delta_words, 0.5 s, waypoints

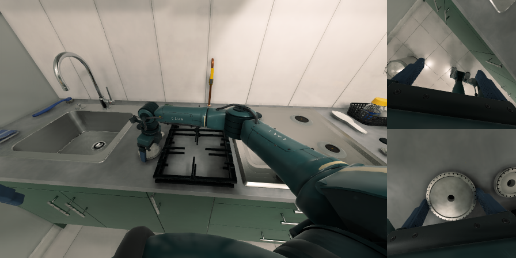R -197 438 402, -21 98 4, 23 1 97, 97. L -421 278 92, -11 98 18, 87 1 48, 110. Base. Head -21 38. Camera 452, 0 62 79, 100 0 0

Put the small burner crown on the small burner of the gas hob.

R up 50 cw 2 close 10 L left 10 down 3 away 31 cw 8 close 40
